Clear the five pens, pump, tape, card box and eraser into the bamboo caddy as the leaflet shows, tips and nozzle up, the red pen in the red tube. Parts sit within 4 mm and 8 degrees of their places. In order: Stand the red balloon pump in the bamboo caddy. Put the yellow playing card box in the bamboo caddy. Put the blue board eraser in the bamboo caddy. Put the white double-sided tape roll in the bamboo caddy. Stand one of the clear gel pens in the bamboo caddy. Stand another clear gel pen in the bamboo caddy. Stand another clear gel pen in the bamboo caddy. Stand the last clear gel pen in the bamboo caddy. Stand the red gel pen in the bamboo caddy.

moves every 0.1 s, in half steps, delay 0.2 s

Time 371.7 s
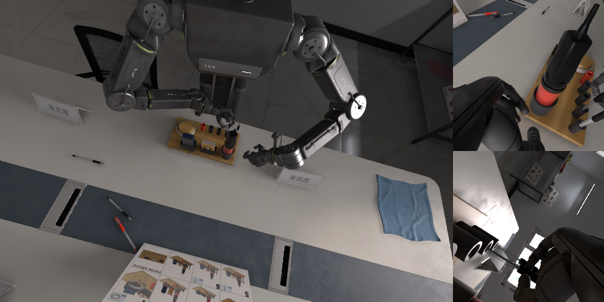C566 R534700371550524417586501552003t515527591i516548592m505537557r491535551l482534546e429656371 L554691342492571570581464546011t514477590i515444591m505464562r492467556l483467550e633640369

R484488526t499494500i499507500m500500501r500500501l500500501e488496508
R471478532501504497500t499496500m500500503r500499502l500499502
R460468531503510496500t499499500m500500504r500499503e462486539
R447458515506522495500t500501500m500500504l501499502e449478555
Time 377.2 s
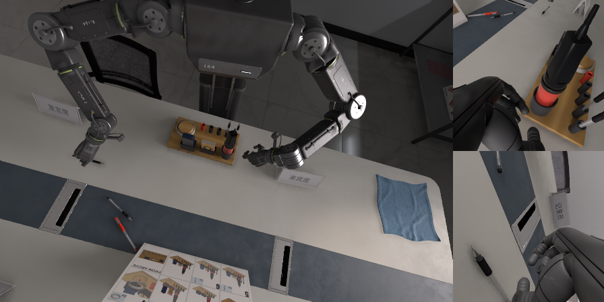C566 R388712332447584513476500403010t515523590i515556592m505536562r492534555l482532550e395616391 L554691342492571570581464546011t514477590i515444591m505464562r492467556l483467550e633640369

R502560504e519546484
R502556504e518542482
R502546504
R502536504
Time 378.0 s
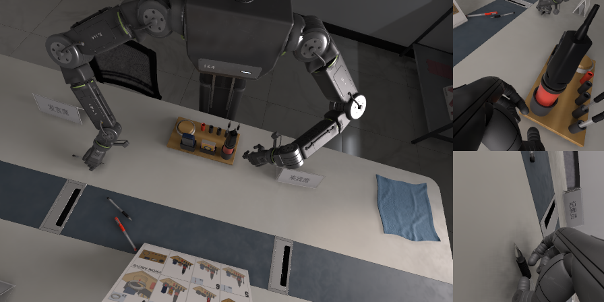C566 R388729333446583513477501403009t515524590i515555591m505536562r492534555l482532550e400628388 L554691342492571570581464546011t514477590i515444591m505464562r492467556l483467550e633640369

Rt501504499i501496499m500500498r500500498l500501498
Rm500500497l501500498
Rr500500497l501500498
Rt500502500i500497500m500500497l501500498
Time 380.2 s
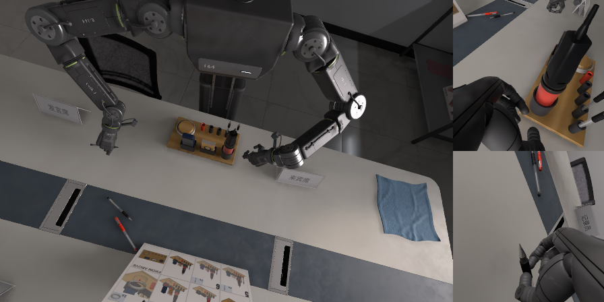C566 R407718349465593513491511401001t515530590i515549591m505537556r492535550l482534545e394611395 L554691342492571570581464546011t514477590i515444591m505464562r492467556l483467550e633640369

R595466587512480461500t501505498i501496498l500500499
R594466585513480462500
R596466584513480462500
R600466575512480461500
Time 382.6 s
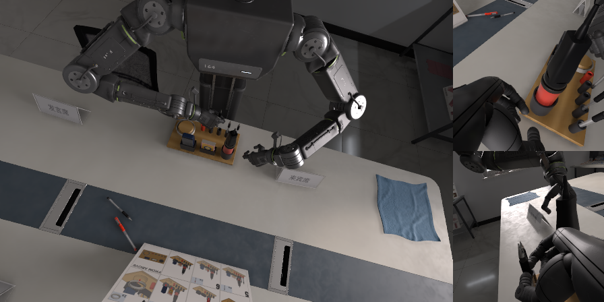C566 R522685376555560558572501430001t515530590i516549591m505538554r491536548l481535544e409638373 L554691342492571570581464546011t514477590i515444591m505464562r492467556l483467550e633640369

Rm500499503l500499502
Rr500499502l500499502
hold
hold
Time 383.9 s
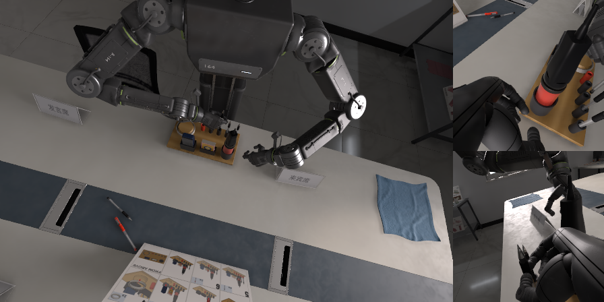C566 R523686376555559559573501431001t514530590i515549591m505537556r492535550l482534545e411639371 L554691342492571570581464546011t514477590i515444591m505464562r492467556l483467550e633640369

hold
hold
hold
R498500501
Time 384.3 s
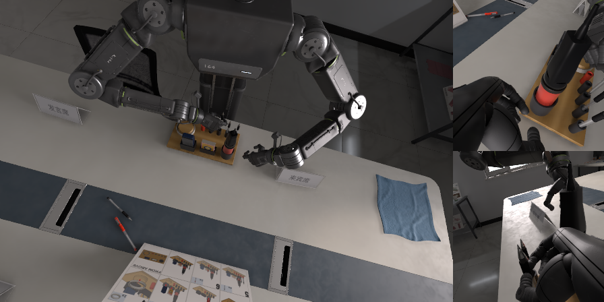C566 R524689376555559559573502431001t514530590i515549591m505537556r492535550l482534545e412640371 L554691342492571570581464546011t514477590i515444591m505464562r492467556l483467550e633640369

R500502500499500503500
R500506500
R500506500
R498510501
R499512503
R499518503
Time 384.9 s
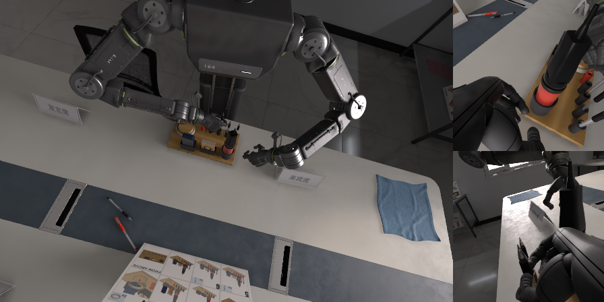C566 R524690376554560559573502431001t514530590i515549591m505537556r492535550l482534545e412641371 L554691342492571570581464546011t514477590i515444591m505464562r492467556l483467550e633640369

R501524502
R500532500
R501538502
R498540501
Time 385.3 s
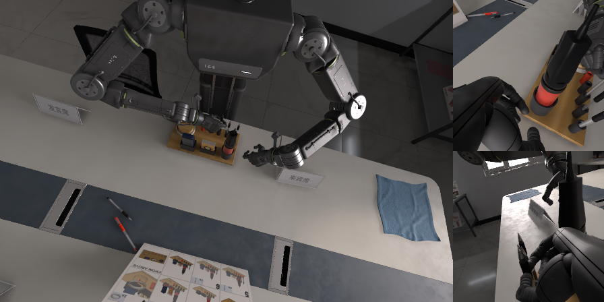C566 R523693376554560559573502431001t514530590i515549591m505537556r492535550l482534545e413641370 L554691342492571570581464546011t514477590i515444591m505464562r492467556l483467550e633640369

R499536503
R498522501
hold
R498502501
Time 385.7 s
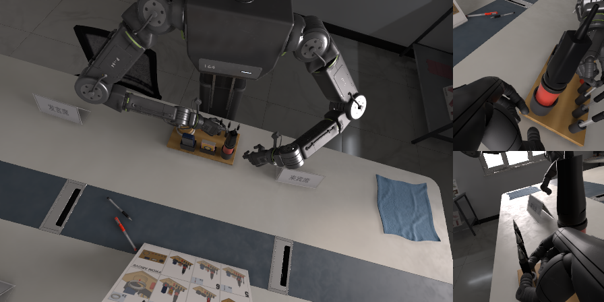C566 R523700376554560559573502431001t514530590i515549591m505537556r492535550l482534545e415643368 L554691342492571570581464546011t514477590i515444591m505464562r492467556l483467550e633640369

hold
Rt501503499i501497498m500500501
Rt501502500
Rt500501500i500499500m500501500
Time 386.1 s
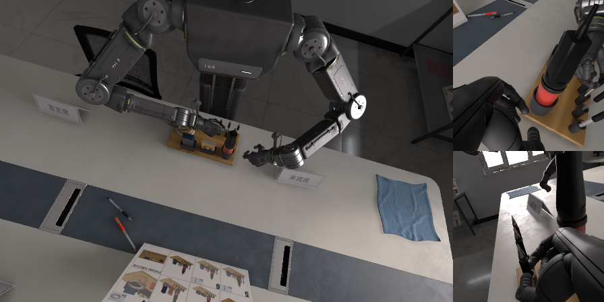C566 R523701376554560559573502431001t514530590i515549591m505537556r492535550l482534545e416643368 L554691342492571570581464546011t514477590i515444591m505464562r492467556l483467550e633640369

Rt499500500i499501500m500500499
R498498501t499499500
R497496499t499498500i499502500
R492488493t500497500i500503500
R486478485t500495500i499505500m500500501r500500501l500500501
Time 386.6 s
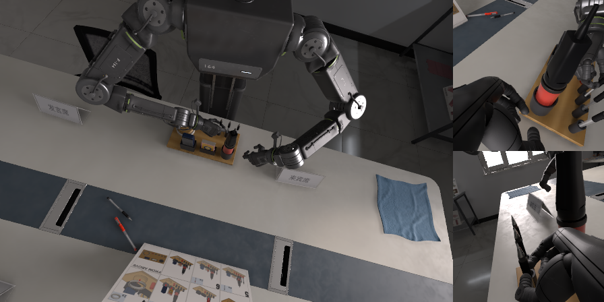C566 R523701375554560559573502431002t514529590i515550591m505537556r492535550l482534545e416643368 L554691342492571570581464546011t514477590i515444591m505464562r492467556l483467550e633640369

R474466475500504500500m500500504r500500502
R465456466500508504500m500500505r500500503l500500501
R454446453499518512500m500500505l500500501
R443444444496526520500l500500501e449454555
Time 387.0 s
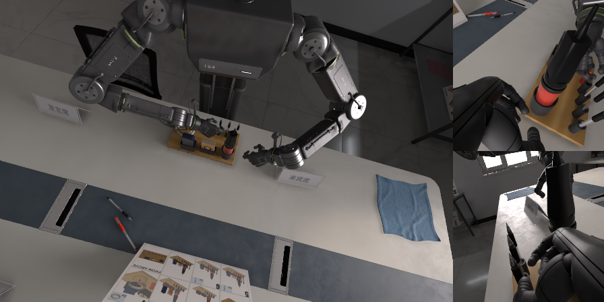C566 R520697372555560558572502430009t514524590i515555591m505537558r492535551l482534546e413639366 L554691342492571570581464546011t514477590i515444591m505464562r492467556l483467550e633640369

R431462434496532524500m500500502r500500502l500500501
R425486426495536525500l500500501
R421508419495538525500l500500501
R418520416496538527500r500499501l501499503
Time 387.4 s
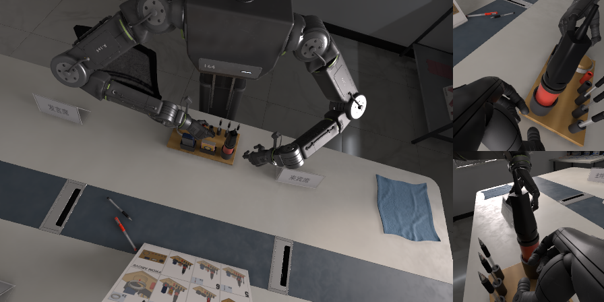C566 R509689361555568548559509420010t514523590i514555591m505537562r492535554l481534547e405631374 L554691342492571570581464546011t514477590i515444591m505464562r492467556l483467550e633640369

R415524415496538527500r500499501
R418526416496538527500
R418526416494538528500
R418526416494538528500
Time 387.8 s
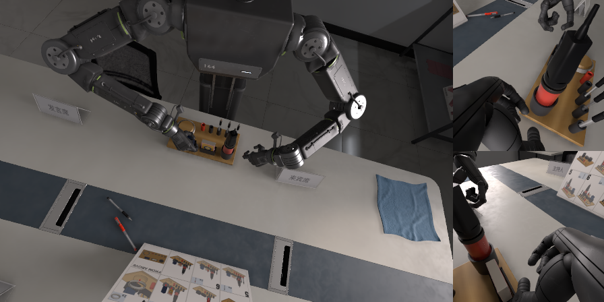C566 R495693345553578534537515408010t514523590i514555591m505536562r492534555l482533550e400626380 L554691342492571570581464546011t514477590i515444591m505464562r492467556l483467550e633640369

R417526414494538528500
R419526413496538527500
R419526413496538527500
R421526414496538527500e510514479
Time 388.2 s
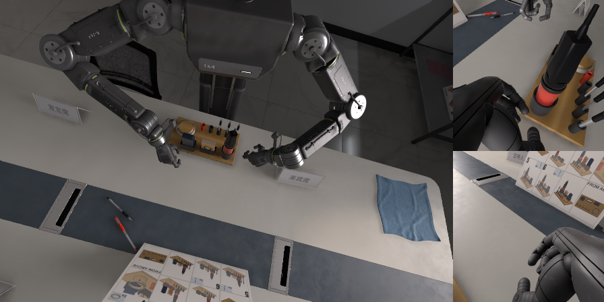C566 R480697329546587520512516402010t514523590i514555591m505536562r492534555l482533550e400625382 L554691342492571570581464546011t514477590i515444591m505464562r492467556l483467550e633640369

R420526415495538530500e514518475
R421526414495538530500e517522471
R420526412495538530500
R421528414494538528500
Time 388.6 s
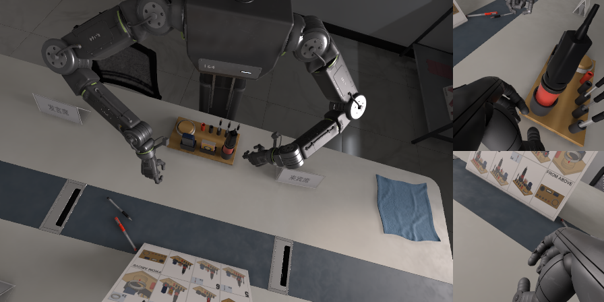C566 R465702313534594509487514402010t514523590i514555591m505536562r492534555l482533550e401627379 L554691342492571570581464546011t514477590i515444591m505464562r492467556l483467550e633640369

R421526414494538528500
R422528416496538529500
R426526419496536527500
R433524424495534525500
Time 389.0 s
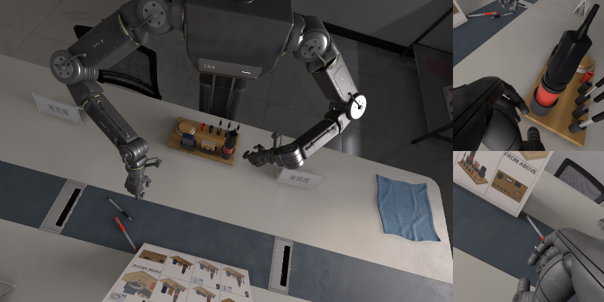C566 R450707297519598500463507407010t514523590i514555591m505536562r492534555l482533550e405631373 L554691342492571570581464546011t514477590i515444591m505464562r492467556l483467550e633640369

R443520435496528522500
R451516446496524520500e536518455
R460514455497520517500
R469512464497516513500
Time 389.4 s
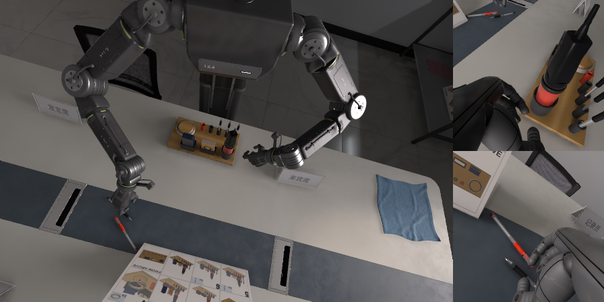C566 R438711283505600495445499416010t514523590i514555591m505536562r492534555l482533550e412637366 L554691342492571570581464546011t514477590i515444591m505464562r492467556l483467550e633640369

R480508479497510508500
hold
R497500499499502503500
hold
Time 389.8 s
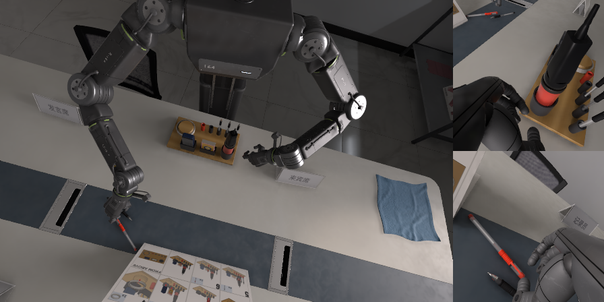C566 R432713277498600494438494422010t514523590i514555591m505536562r492534555l482533550e416639361 L554691342492571570581464546011t514477590i515444591m505464562r492467556l483467550e633640369

hold
hold
hold
R503518501t500502500i500499500
R503538501t501504499i501496499m500500498r500500498l500500498
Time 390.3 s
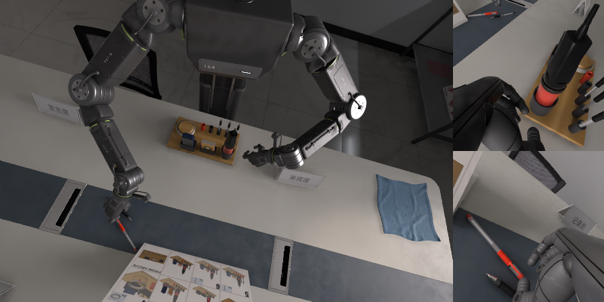C566 R432714277497600494438493422010t514523590i514555591m505536562r492534555l482533550e417639360 L554691342492571570581464546011t514477590i515444591m505464562r492467556l483467550e633640369

R503556501t500501500i500499500m500500501r500501500l500500499
R504560503t500499500m500500501r500500501
R502554504r500500501l500500501
R502544504i500501501
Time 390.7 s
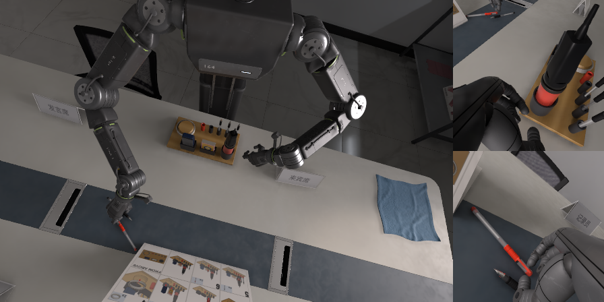C566 R432721277497600494438493422006t514526590i515553591m505536562r492534555l482533549e420642359 L554691342492571570581464546011t514477590i515444591m505464562r492467556l483467550e633640369

R499534503
R501526502
R499516503
hold
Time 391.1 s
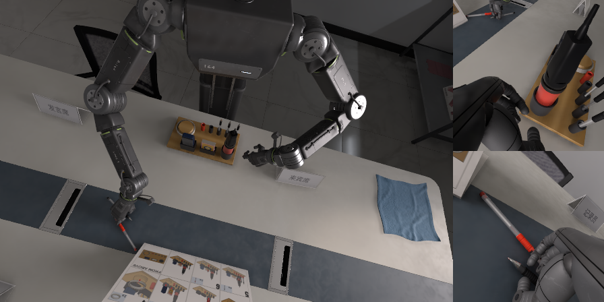C566 R432729277497600494438493422009t514524590i515555592m505536563r492534555l482533550e425646358 L554691342492571570581464546011t514477590i515444591m505464562r492467556l483467550e633640369

hold
Rt501499501
hold
Rt501502501i500497500
Rt500504501i500495500
hold
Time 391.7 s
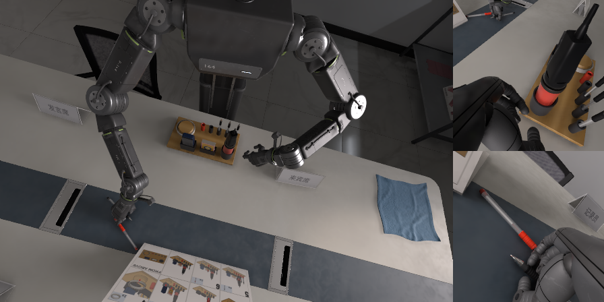C566 R432730277497600494438493422008t514525589i515555592m505536563r492534555l482533550e426647358 L554691342492571570581464546011t514477590i515444591m505464562r492467556l483467550e633640369

Ri500495500
Ri500495500
Ri501495500
Rt501498500i500499499
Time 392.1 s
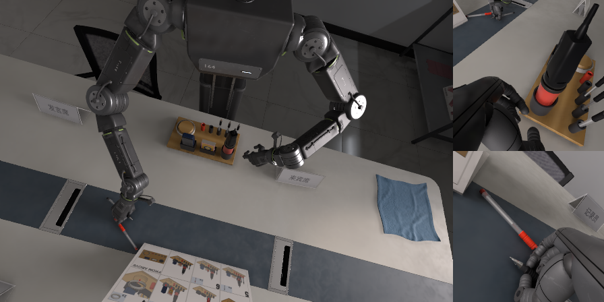C566 R432730277497600494438493422002t514528590i515550592m505536563r492534555l482533550e426647358 L554691342492571570581464546011t514477590i515444591m505464562r492467556l483467550e633640369

Rt501501499i501498498m500500498r500500498l500500499
Rt501503499i501497498m500500497l501500498
Rr500500497
Rt501504500i500496499m500500497l501500498
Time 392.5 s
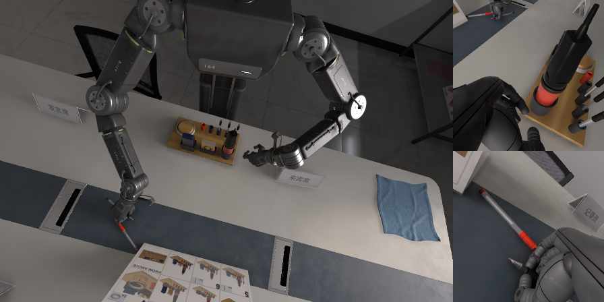C566 R432730277497600494438493422002t514528589i516548591m505536562r492534555l482533550e426647358 L554691342492571570581464546011t514477590i515444591m505464562r492467556l483467550e633640369

Rm500500497r500500498l500500498
Ri500496499r500500498l500500498
Rm500500497r500500498l500500498
R499500503r500500498
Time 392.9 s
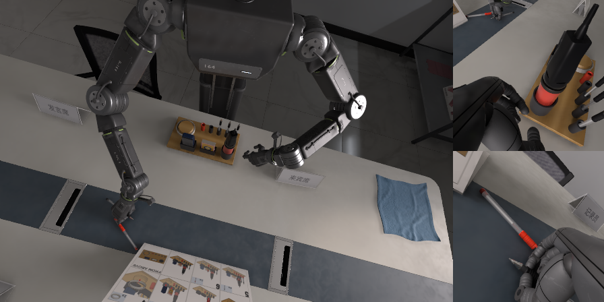C566 R432730277497600494438493422001t514529589i516547591m505537558r492534552l483533547e426647358 L554691342492571570581464546011t514477590i515444591m505464562r492467556l483467550e633640369

R499488503t501504499i501496498m500500497r500500498l500501498
R502472504
R507452510501496497500
R516438523503490492500t501505498i501495498m500501499r500501498l500501499e449464519
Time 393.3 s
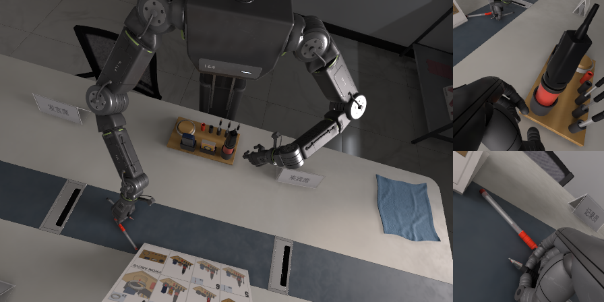C566 R432730277497600494438493422001t514529590i515547591m505537555r492534550l482533545e425647358 L554691342492571570581464546011t514477590i515444591m505464562r492467556l483467550e633640369

R529422539503484483500
R538410550504480478500
R545404558505476475500
R547402564504476473500m500500499r499501499l500501499
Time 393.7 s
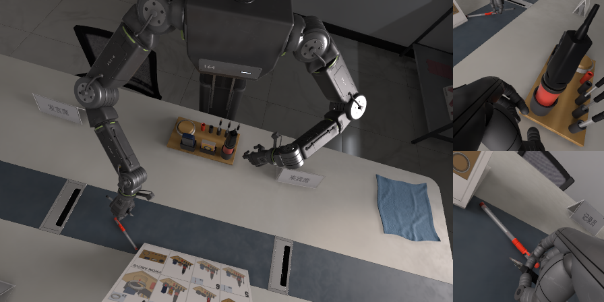C566 R435719280501600495442496419001t515529590i516547592m505537553r492534548l482534544e417641362 L554691342492571570581464546011t514477590i515444591m505464562r492467556l483467550e633640369

R551404566505474470500
R555408569504474469500
R556414572504474467500
R560420575503474465500
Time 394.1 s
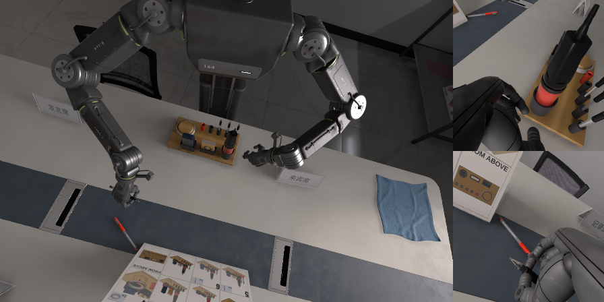C566 R444702291517599498454506411001t515529590i516547592m505538553r491535547l482535543e405631371 L554691342492571570581464546011t514477590i515444591m505464562r492467556l483467550e633640369

R563426581504474462500
R563432582503474461500
R564436584500476460500
R567440585500478460500
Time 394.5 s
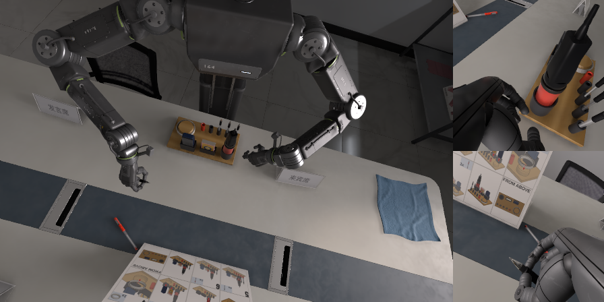C566 R455688304536593504471515406001t515529590i516547592m505537552r491535547l482536543e398620379 L554691342492571570581464546011t514477590i515444591m505464562r492467556l483467550e633640369

R568448587499480458500
R568452587498482456500
R569460589496484455500
R569464589496486455500
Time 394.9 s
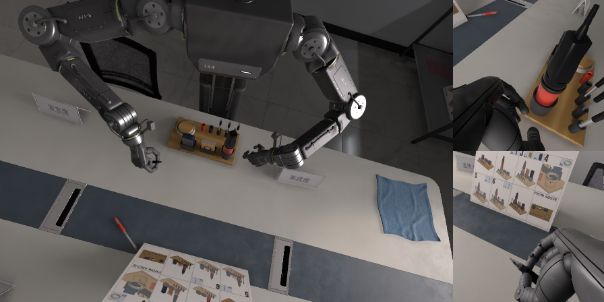C566 R467677319556582510488520403001t515529590i516547592m505537552r491535547l482536543e394610387 L554691342492571570581464546011t514477590i515444591m505464562r492467556l483467550e633640369

R568472587495490458500
R567478585496492460500
R563486581496492462500
R557492574496494464500
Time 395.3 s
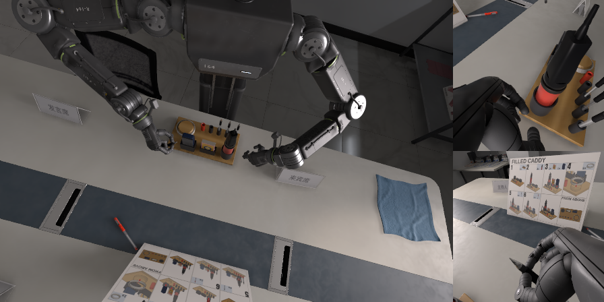C566 R479670334574566512501518402001t515529590i516547592m505537552r491535547l482536543e393605392 L554691342492571570581464546011t514477590i515444591m505464562r492467556l483467550e633640369

R552494568496496469500
R554500572495498467500
R561508581493500463500
R562520588492504462500
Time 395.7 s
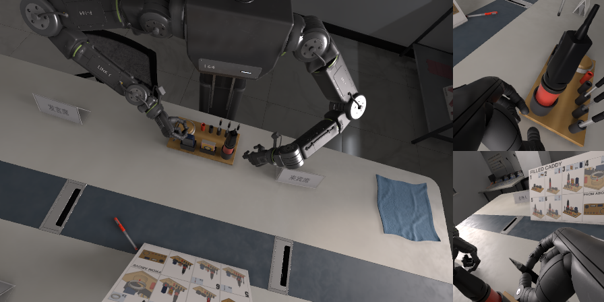C566 R490667347587548513508514401001t515529590i516547592m505537552r491535547l482536543e394610398 L554691342492571570581464546011t514477590i515444591m505464562r492467556l483467550e633640369

R563530589493506463500e616596683
R559538582494508465500e629572659
R555542571494508470500e628552626
R547540557494506474500e614536593
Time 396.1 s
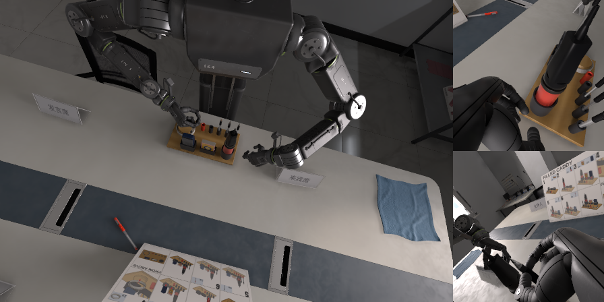C566 R502669362596528510509507401001t515529590i516547592m505537552r491535547l482536543e407628426 L554691342492571570581464546011t514477590i515444591m505464562r492467556l483467550e633640369

R539536547496506479500
R533530539496504482500
R528524533497504486500
R519518524497502490500
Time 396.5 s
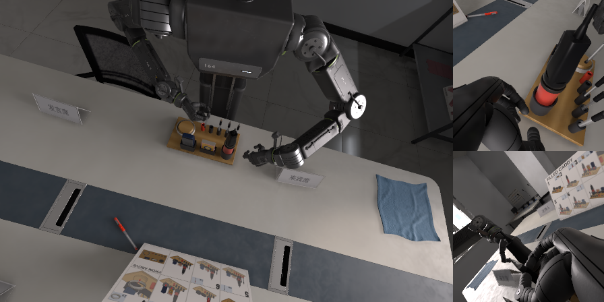C566 R511676373599511505505502400001t515529590i516547592m505537552r491535547l482536543e429636445 L554691342492571570581464546011t514477590i515444591m505464562r492467556l483467550e633640369

hold
R503504505
hold
hold
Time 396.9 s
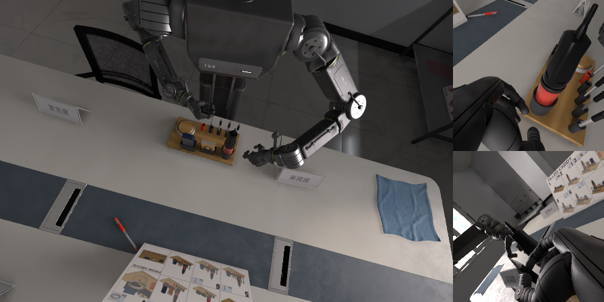C566 R515679377600504503503500400001t515529590i516547592m505537552r491535547l482536543e437638450 L554691342492571570581464546011t514477590i515444591m505464562r492467556l483467550e633640369

hold
R500500500502500499500
R500510500505500497500
R499522498510500497500
R499528498510500497500
R500526500508500498500
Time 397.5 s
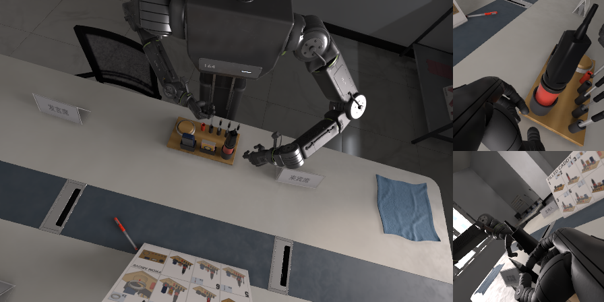C566 R515680377600503503503501400001t515529590i516547592m505537552r491535547l482536543e437638449 L554691342492571570581464546011t514477590i515444591m505464562r492467556l483467550e633640369

R500518500
R500508500503500501500
hold
hold
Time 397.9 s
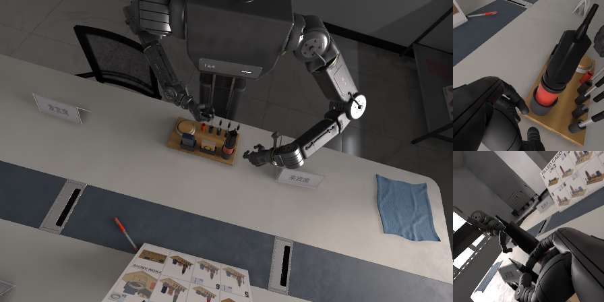C566 R515684377600502503503506400001t515529590i516547592m505537552r491535547l482536543e437640448 L554691342492571570581464546011t514477590i515444591m505464562r492467556l483467550e633640369

hold
R499502503
R499504503
R499506503
R498508501
